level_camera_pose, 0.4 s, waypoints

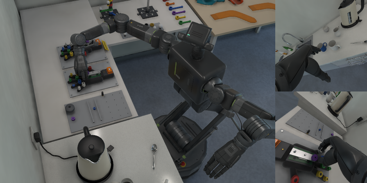R -273 1311 1156, 0 100 0, 17 0 -98, 22, tips 11 31 123, 23 68 125, 6 68 125, -10 40 66, -21 39 59. L 356 1052 479, 0 100 0, 83 0 55, 96, tips 15 12 123, 21 -106 124, 4 -106 125, -13 -107 122, -28 -104 102. Base. Camera 2250, 3 78 62, 100 -4 0
R432828539500600500517500402022t500500500i500500500m500500500r500500500l500500500 L589763370500600500583500555096t500500500i500500500m500500500r500500500l500500500 B500500500

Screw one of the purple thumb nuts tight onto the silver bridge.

R434828545500600500517500401032t503491502i500501500
